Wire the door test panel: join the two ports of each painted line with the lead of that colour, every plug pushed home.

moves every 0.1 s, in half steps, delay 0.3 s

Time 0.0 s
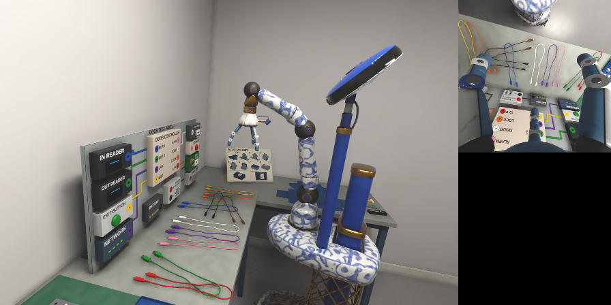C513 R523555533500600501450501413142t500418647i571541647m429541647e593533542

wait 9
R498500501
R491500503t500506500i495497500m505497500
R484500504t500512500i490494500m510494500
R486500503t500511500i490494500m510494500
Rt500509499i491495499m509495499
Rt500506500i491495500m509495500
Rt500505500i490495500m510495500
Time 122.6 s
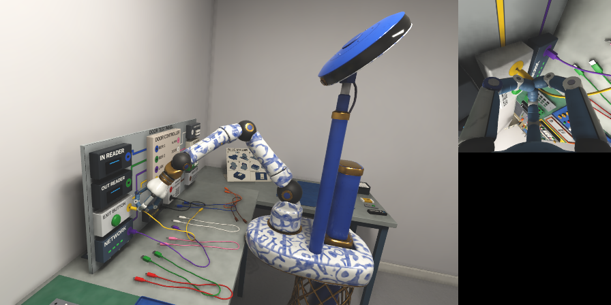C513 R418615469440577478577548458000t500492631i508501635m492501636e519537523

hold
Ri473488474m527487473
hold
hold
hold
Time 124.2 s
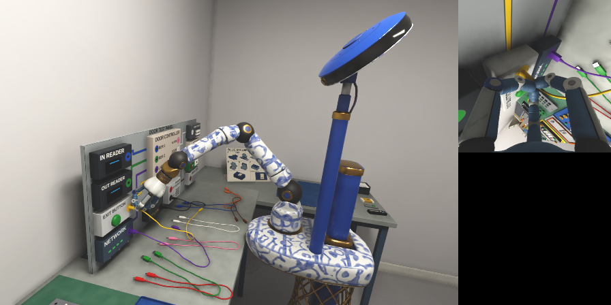C513 R415614470440577478577548459000t500494631i509503636m492503636e517540524

hold
R484500507
hold
hold
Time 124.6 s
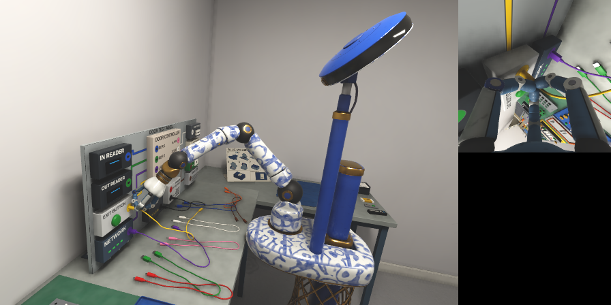C513 R415614470440577478577548459000t500494631i509503636m493503636e517540524

Re493512512
R486502507e484528533
Re477544549
Re473556554
Re471566554
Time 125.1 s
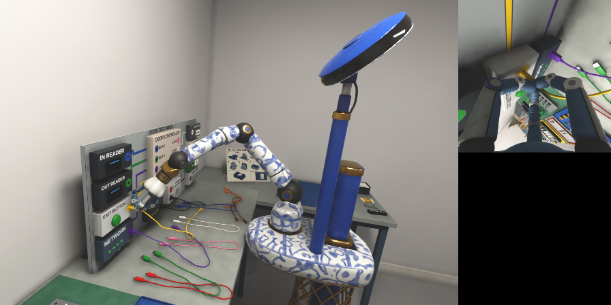C513 R415614470440577478577548459000t500494631i509503636m493503636e516542527

R486504507e469576552
R486504505500500500500e466584546
Re466590540
R486506505e466596530
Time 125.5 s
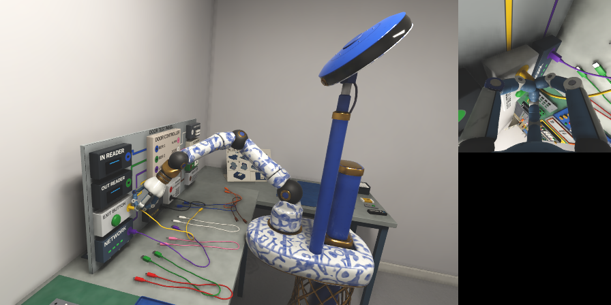C513 R415614470440577478577548459000t500494631i509503636m493503636e511554539

Re473584520
R486506507
hold
R486506507500502500500
